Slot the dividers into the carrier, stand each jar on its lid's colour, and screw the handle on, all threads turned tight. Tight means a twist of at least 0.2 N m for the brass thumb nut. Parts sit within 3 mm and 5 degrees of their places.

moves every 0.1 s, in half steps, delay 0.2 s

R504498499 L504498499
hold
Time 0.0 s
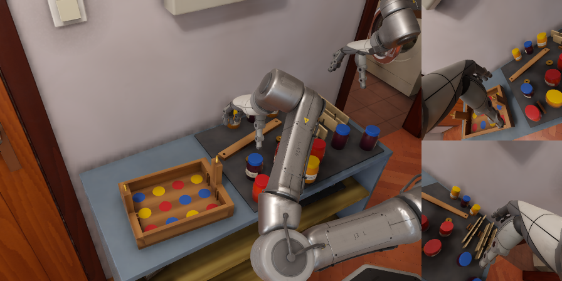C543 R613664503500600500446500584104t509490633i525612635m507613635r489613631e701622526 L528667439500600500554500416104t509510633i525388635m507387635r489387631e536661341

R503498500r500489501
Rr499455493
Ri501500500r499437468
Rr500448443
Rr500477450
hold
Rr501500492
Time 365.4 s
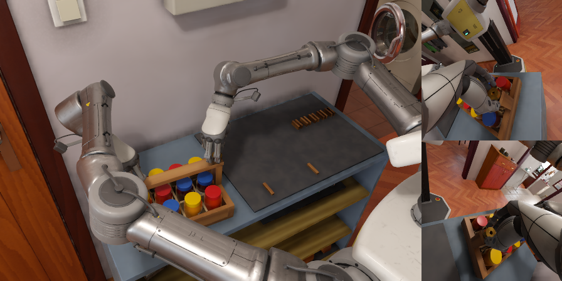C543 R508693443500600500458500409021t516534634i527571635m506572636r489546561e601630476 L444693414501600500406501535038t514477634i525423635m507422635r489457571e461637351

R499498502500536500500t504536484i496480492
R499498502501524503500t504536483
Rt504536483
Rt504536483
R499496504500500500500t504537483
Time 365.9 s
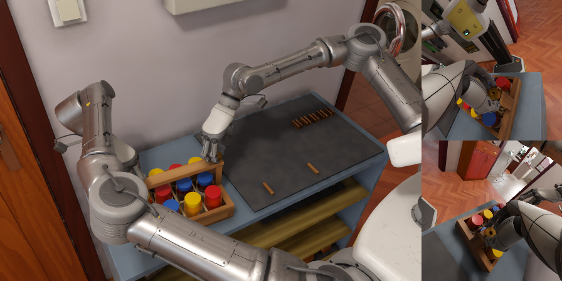C543 R508693443500600500436500423021t516533634i527570635m506571636r489547560e606624476 L444693414501600500406501535038t514477634i525423635m507422635r489457571e461637351

Rt504537483
Rt504536484i496480493
R503498499500500500500t504536484
Rt504536484
Rt504536484
Rt503536484
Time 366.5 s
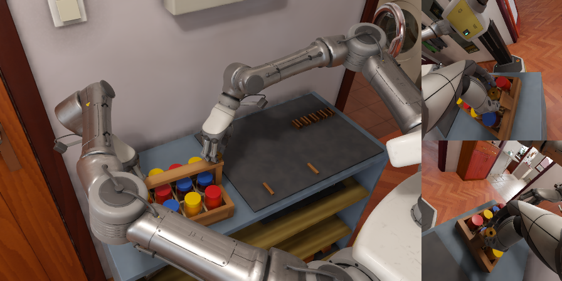C543 R508693443500600500437500423021t516533634i526570635m506571636r489547560e606624476 L444693414501600500406501535038t514477634i525423635m507422635r489457571e461637351

R503498499t503536484
Rt503536484
Rt503536484
Rt503536484
Rt503535485i497481493m500481492
Rt501518495i498491498m500491497
Rt500499500i500500501m500499500
Ri500501500m499500500
Rm500501500
Rt500500499i500501499
Ri500501500m500501500
Rt499495500i500505500m500505500r500499501
Rt499491500i499509500m500508499r500498505
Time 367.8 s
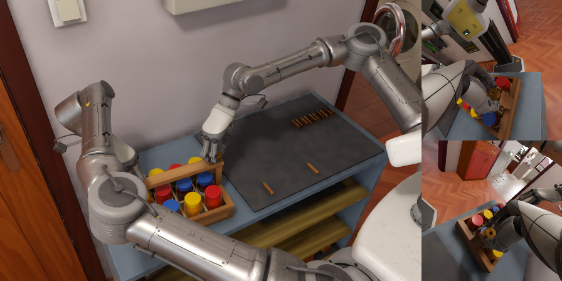C543 R508693443500600500436500423026t515531634i526573635m506574636r489547560e606624476 L444693414501600500406501535038t514477634i525423635m507422635r489457571e461637351

Rt499493500i499506500m501506499r500497507
Rt499497500i500502500m501501499r500498507
Ri500498500m500498500r500499506
hold
hold
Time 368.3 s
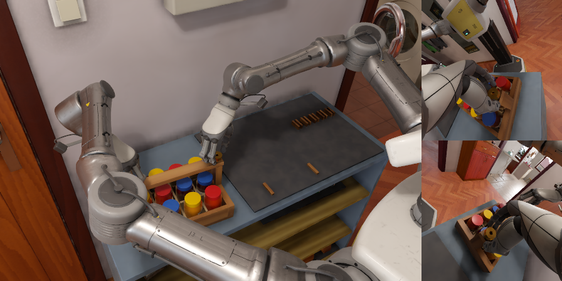C543 R508693443500600500436500423041t514523634i526580635m507580635r489544568e606624476 L444693414501600500406501535038t514477634i525423635m507422635r489457571e461637351

Rr500500501
R500498500500502500500t500503500i500497500m500497500
R497498501502504501500t501506500i500493500m500493500
R498498499t501509500i500490500m500490500
Rt502510500i500489500m500489500
R503498499500504500500t501509501i500501500m500495500
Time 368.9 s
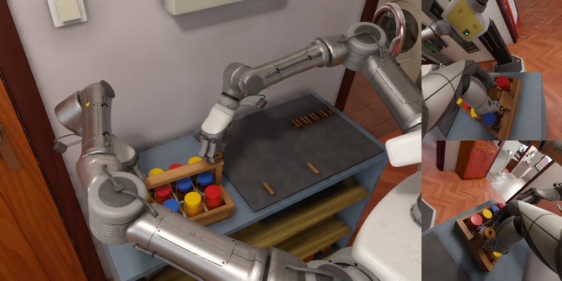C543 R508693443500600500435500424033t515526634i525575635m506575635r489544571e606623476 L444693414501600500406501535038t514477634i525423635m507422635r489457571e461637351

R504498501500506500500t500506498i499496498m500498498
R504500501500506500500t502521492i498488496m500491495r500500497
R503500499499510502500t503531486i497480493m499484492
R503498499499518502500t502525491i498484495m499487495r500500497
R503496499500528500500t502526491i498484495m500487495r500500497
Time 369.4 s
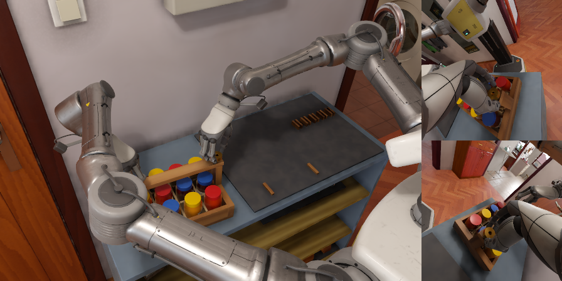C543 R508693443501600500433501426023t515531634i526572636m507570635r489544571e606622476 L444693414501600500406501535038t514477634i525423635m507422635r489457571e461637351

R503496499502536501500t502525491r500500497e504452482
R503496499502540501500t502526491r500500497
R503496499500542500500t503528490i497484495m499486494r500501497
R503498499500540500500t503530489i496483495r500501497e486428457
R503498499501524503500t503530489r500501497
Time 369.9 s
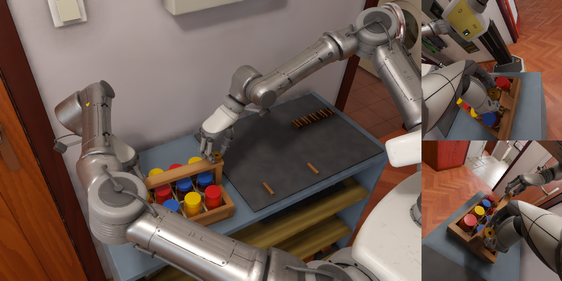C543 R507693443501600500413501450022t515531634i527570635m507569635r489544565e609612472 L444693414501600500406501535038t514477634i525423635m507422635r489457571e461637351

Rt503530488
R502498501500502500500t503530488r500501498
Rt503532487i497482494m499486494
Rt504535485i497480493m499484493r500502499
R503498499t504537484i497479492m500483492
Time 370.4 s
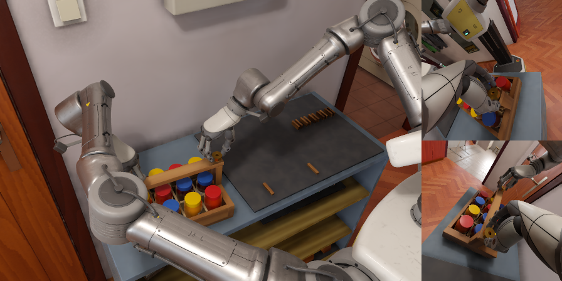C543 R508693443500600500407500464022t515531634i526570636m506568635r489545561e607601466 L444693414501600500406501535038t514477634i525423635m507422635r489457571e461637351

Rt504537484m500483492
Rt504537484
Rt504537483
Rt503532487i496482494m500485493
Rt501514496i498493498m500494498
Rt500499500i501500500m499500500
Ri501500500m499500500
Ri500501500m500501500
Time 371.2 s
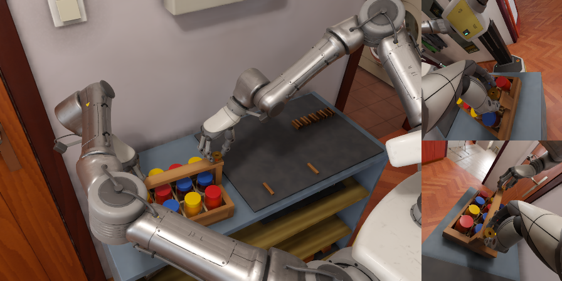C543 R508693443500600500407500464022t515531634i526570636m507568635r489547560e607600466 L444693414501600500406501535038t514477634i525423635m507422635r489457571e461637351

Rt500500499
Rt500499500i500502500m500502500
Rt499495500i500506500m500506500r500499502
Rt499494500i499507499m500508499r500497506
Rt499496500i499504499r500497507
Ri499501500m501502500r500498507
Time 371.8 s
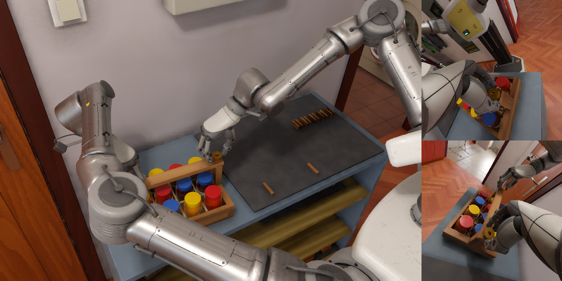C543 R508693443500600500407500464033t515526634i527576636m506574635r489546561e607600466 L444693414501600500406501535038t514477634i525423635m507422635r489457571e461637351

Rr500499505
hold
Rr500500502
hold
hold
R501500498500484500500
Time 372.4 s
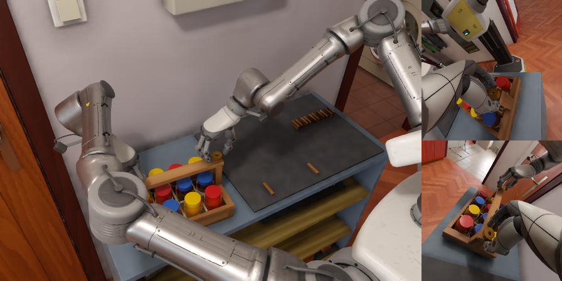C543 R508693443500600500407500464039t514523634i526578636m507578635r489543571e607600466 L444693414501600500406501535038t514477634i525423635m507422635r489457571e461637351

R501498498500466500500
R504500501500442500500
R504498501500420500500e479616541
R504498499498410499500
R501498496498408499500
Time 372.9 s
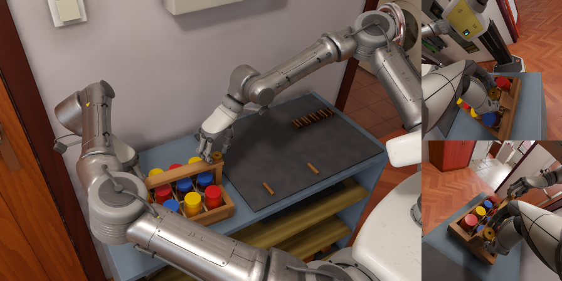C543 R507693443500600501423501436038t514523634i526578636m507577635r489543571e608614474 L444693414501600500406501535038t514477634i525423635m507422635r489457571e461637351

R501500496501408498500e421566482
R501498496501408498500
R501498496501408498500e407534456
R501500498501408498500
R501498498501408498500e411516440
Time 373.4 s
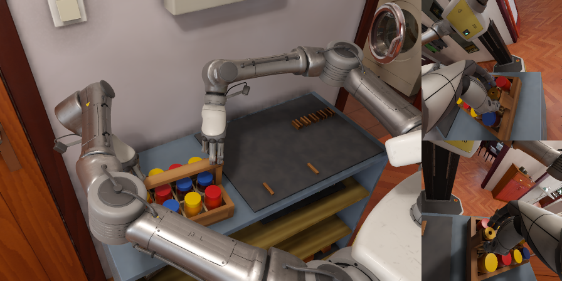C543 R508693443499600500498500400038t514523634i526578636m507577635r489543571e593635473 L444693414501600500406501535038t514477634i525423635m507422635r489457571e461637351

R503498499503414497500
R503498499503446497500
hold
hold
hold
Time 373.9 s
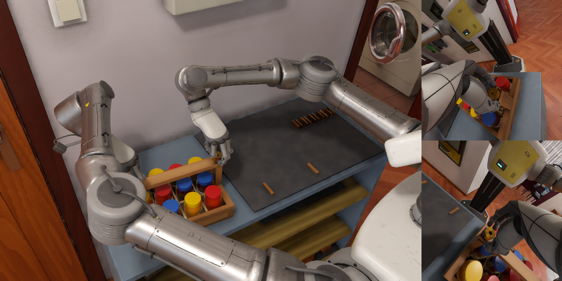C543 R507693443500600499560499420038t514523634i526578636m507577635r489543571e575639462 L444693414501600500406501535038t514477634i525423635m507422635r489457571e461637351

R503498497t500501500i500498500m500499500
R501498496502504501500t501505500i500494500m500495500
R503500497502508501500t501508500i500491500m500492500
R504498499502516501500t502510500i500489500m500490500
R504498501500536500500t502510500i500499499m500498500
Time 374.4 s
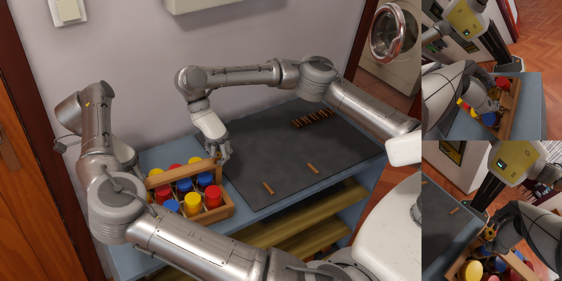C543 R507693443500600500559500420035t514525634i526576636m507576635r489543571e575639462 L444693414501600500406501535038t514477634i525423635m507422635r489457571e461637351

R504498501499556502500t500508498i499495498m499496498r500500499e534496529
R504500501499564502500t502522492i497488495m499489494r500500497
R504498499499568502500t504534485i497480493m499482492
R504498499499568502500t503534485i497480493m499483492r500500497e558488534
R504496499499568502500t504535485i497478493m499482493r500500497
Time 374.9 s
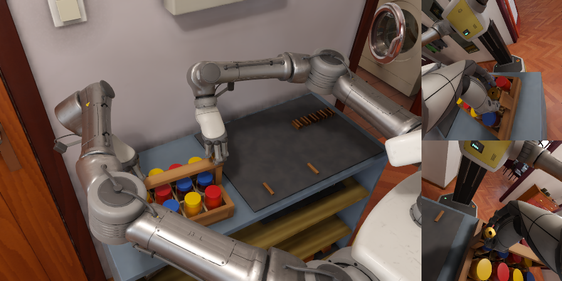C543 R507693443500600501520501402023t515531634i526571635m507570635r489543569e583637468 L444693414501600500406501535038t514477634i525423635m507422635r489457571e461637351

R503496499499568502500t504535485i496479493r500500497e557476525
R503496499499562502500t504535485r500500497
R503496499499538502500t503533486i496481493m500485493r500501497
Rt503534485m500484493r500501497
Rt503533486r500501497
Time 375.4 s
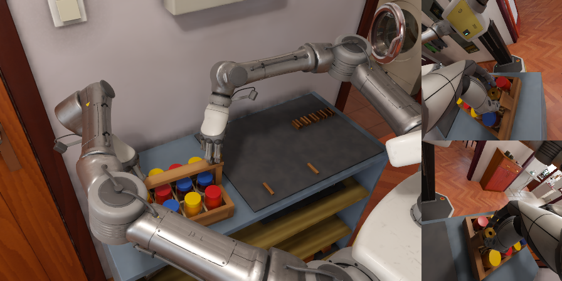C543 R508693443501600501462501407022t515531634i526570635m506569635r489543565e598631475 L444693414501600500406501535038t514477634i525423635m507422635r489457571e461637351

Rt502526491i498485496m499488496
R503498499500504500500t503531488i497483494m499486494r500501498
R503498499500520500500t503533487i497482494m499485493
R503498499499538502500t502526491i497485495m499488495r500502499e524476504
R503498499499548502500t502526491
